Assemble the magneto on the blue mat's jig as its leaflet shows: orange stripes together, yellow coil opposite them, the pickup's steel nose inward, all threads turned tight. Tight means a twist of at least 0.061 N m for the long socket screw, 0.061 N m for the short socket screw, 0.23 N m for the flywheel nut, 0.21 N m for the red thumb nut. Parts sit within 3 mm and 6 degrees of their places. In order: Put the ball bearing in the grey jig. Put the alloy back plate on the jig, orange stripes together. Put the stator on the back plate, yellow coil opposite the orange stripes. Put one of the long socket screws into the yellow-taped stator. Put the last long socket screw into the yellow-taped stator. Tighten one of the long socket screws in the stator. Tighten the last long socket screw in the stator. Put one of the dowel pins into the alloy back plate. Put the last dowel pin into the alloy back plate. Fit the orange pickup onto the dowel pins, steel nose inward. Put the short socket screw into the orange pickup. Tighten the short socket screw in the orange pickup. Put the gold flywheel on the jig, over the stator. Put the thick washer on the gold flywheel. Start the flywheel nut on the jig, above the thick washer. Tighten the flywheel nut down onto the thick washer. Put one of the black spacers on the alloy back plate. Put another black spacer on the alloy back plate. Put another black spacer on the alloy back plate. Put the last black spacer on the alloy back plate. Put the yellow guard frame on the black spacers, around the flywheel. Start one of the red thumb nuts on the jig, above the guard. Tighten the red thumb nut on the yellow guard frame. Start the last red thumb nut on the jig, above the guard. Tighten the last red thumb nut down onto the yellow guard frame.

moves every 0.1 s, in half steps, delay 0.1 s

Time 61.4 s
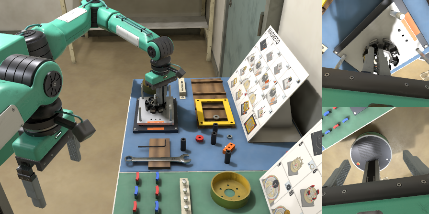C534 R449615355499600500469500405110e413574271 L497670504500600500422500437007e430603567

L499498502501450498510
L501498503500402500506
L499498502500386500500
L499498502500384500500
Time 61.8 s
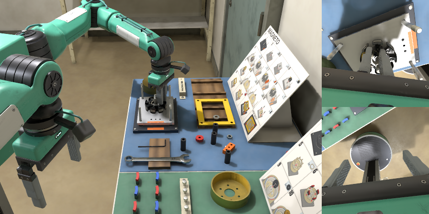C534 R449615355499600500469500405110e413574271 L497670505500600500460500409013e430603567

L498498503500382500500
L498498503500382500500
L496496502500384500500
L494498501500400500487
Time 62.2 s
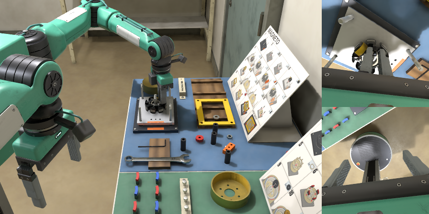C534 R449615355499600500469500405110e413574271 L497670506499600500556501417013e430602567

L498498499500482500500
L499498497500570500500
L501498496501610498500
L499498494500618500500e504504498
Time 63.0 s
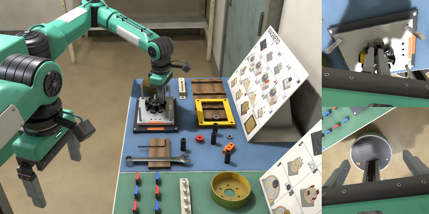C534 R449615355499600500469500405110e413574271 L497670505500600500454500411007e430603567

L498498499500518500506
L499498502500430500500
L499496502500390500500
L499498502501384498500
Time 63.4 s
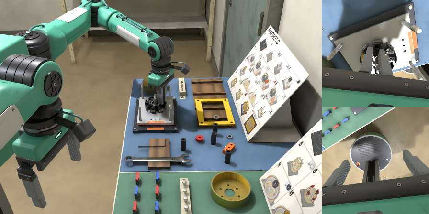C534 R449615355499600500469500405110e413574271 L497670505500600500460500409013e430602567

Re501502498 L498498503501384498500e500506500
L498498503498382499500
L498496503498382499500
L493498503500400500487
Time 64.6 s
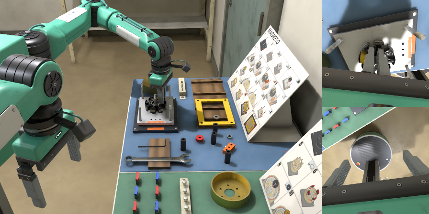C534 R449615355499600500469500405110e413574271 L497670505500600500454500411007e430602567

L498498499500518500506
Re501502498 L500498500500430500500e503508499
L499498502501390498500
L501496503501380498500
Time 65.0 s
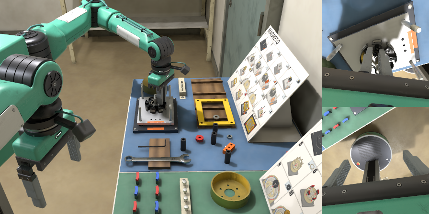C534 R449615355499600500469500405110e413575271 L498670505500600500470500405013e430603567

L497498505500382500500
L496498502498384499500
L496498502498384499500
L496498502500398500487
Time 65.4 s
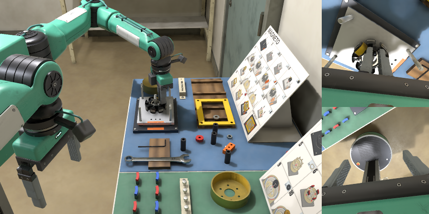C534 R449615355499600500469500405110e413575271 L497670505500600500555500417013e429603567

L497498501500482500500
L499498497500570500500
L499498494500610500500
L499498494500618500500
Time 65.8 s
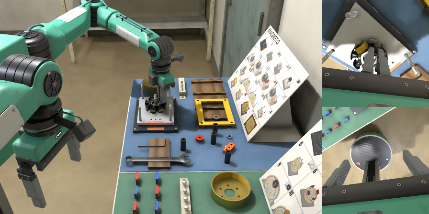C534 R449615355499600500469500405110e413575271 L497670505500600500530500405007e430602567

L499498494500618500500
L496498495500616500500
L496498495500616500500
Re501502498 L495498497500600500510e503508499
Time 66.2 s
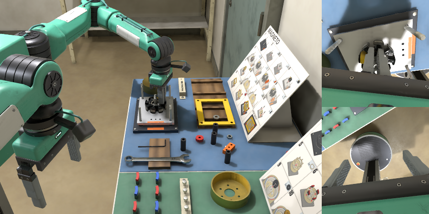C534 R449615355499600500469500405110e413575271 L497670504500600500444500417007e430602567

L498496499500518500506
L500496500500432500500
L499500502500392500500
L498498503500384500500
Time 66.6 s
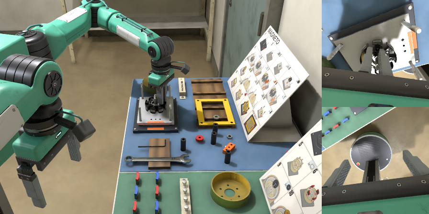C534 R449615355499600500469500405110e413575271 L497670505500600500470500405013e430603567

L498496503500382500500
L498498503500382500500
L496498502500384500500
L494498501500400500487
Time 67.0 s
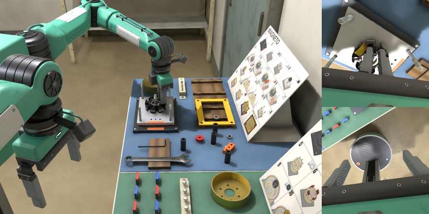C534 R449615355499600500469500405110e413575271 L497670506499600500546500411013e430602567

L498498499501482498500
L499498497501570498500
L501498496500610500500
L499498494500618500500
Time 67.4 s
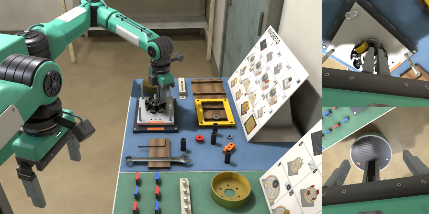C534 R449615355499600500469500405110e413575271 L497670505500600500530500404007e430602567

Re501502498 L499498494500616500500e506506499
L499498494500616500500
L496498495500618500500
L496498495500602500510
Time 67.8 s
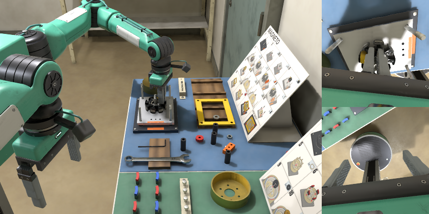C534 R449615355499600500469500405110e413575271 L497670505500600500454500411007e430603567

L498498499500518500506
L499498502500428500500
L499496502500390500500
L499496502500384500500
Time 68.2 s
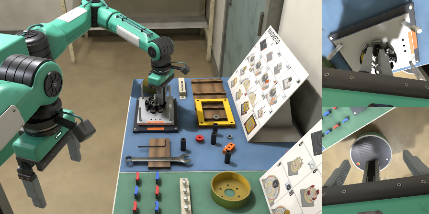C534 R449615355499600500469500405110e413575271 L497670505500600500460500408013e430602567

L498500503500382500500
L498500503501382498500
Re501502498 L496500502501384498500e497506501
L496500502498392499500
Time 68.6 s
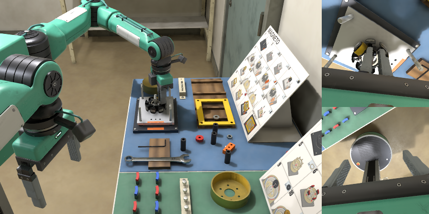C534 R449615355499600500469500405110e413575271 L497670505500600501546501411013e430602567

L499500502498432499500
L497500501500476500500
hold
hold
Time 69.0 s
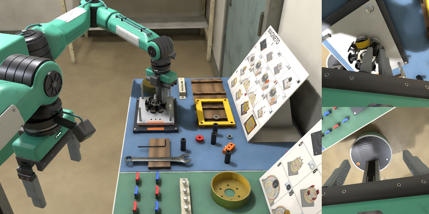C534 R449615355499600500469500405110e413575271 L497670506500600500578500438013e429603567

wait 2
L497498498500550500487
L498498496502600501500
L501498496500616500500
L499498494500618500500
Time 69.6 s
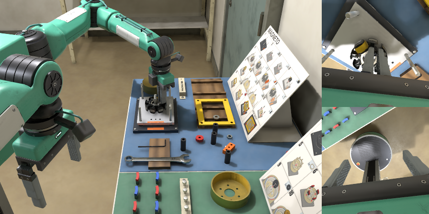C534 R449615355499600500469500405110e413575271 L497670505500600500540500409007e429603567

L499498494500618500500
L496498495502618501500
L496498495501616498500
L496498495500600500510
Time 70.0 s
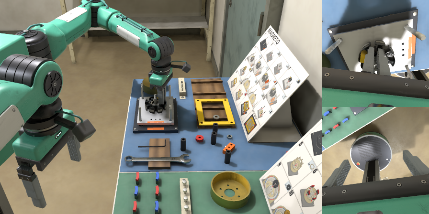C534 R449615355499600500469500405110e413575271 L497670504500600500444500417007e430602567

L498498499500518500506
L499498502500430500500
L499498502500390500500e501506498
Re498498499 L498498503500384500500
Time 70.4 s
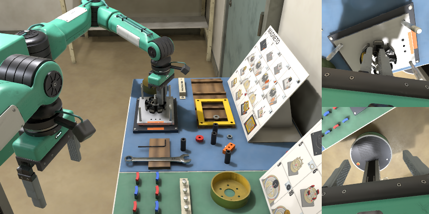C534 R449615355499600500469500405110e413575271 L497670505500600500470500405013e430602567

L498498503500382500500e500504500
L498498503500382500500
L496498502500384500500
L496498502500400500487
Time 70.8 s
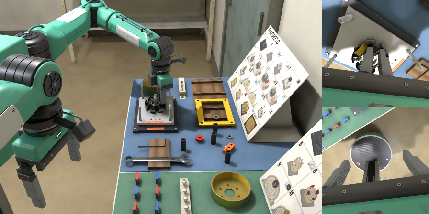C534 R449615355499600500469500405110e413575271 L497670505499600500546500411013e430603567

L497498501501482498500
L499498497501570498500
L501498496500610500500
L499498494500616500500
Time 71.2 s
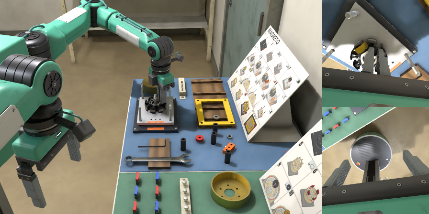C534 R449615355499600500469500405110e413575271 L497670505500600500530500404007e430602567

L499498494500616500500
L498498496500618500500
L496498495500618500500
L498498496501600498510
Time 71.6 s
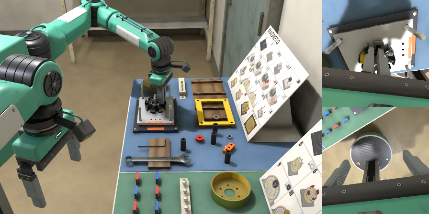C534 R449615355499600500469500405110e413575271 L497670505500600500454500411007e430602567

L498498499501518498506
L500498500500430500500
Re501502498 L499498502500390500500e503508499
L499498502500382500500
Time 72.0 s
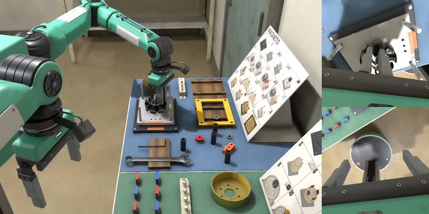C534 R449615355499600500469500405110e413575271 L497670505500600500459500409013e430602567

L499498502500380500500
L495500504500382500500
L497498505500382500500
L498498503500400500487
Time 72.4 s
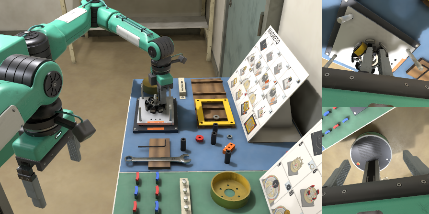C534 R449615355499600500469500405110e413575271 L497670505499600500556501417013e430603567

L497498501500482500500
L498498496500570500500
L499498494500610500500
L499498494500618500500
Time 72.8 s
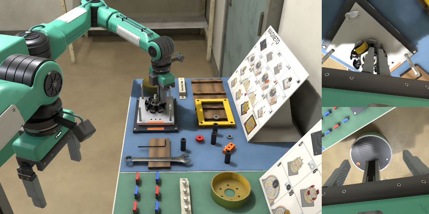C534 R449615355499600500469500405110e413575271 L498670505499600500530501405007e430602567

L497498493500618500500
L496498495500618500500
L496498495500616500500
L495498497500600500510
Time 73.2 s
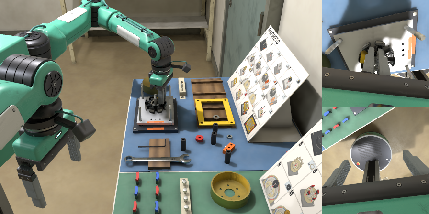C534 R449615355499600500469500405110e413575271 L497670505500600500453500412007e430602567

L497498498500518500506
Re503502499 L499498502500430500500e501508498
L501498503500390500500
L501498503501374498500
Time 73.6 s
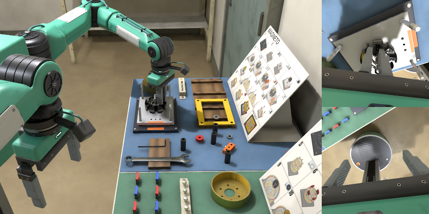C534 R449615355499600500469500405110e413575271 L497670505500600500456500410012e430602567

L498498503500380500500
L496498502498384499500
L496498502500382500500
L496498502500398500487
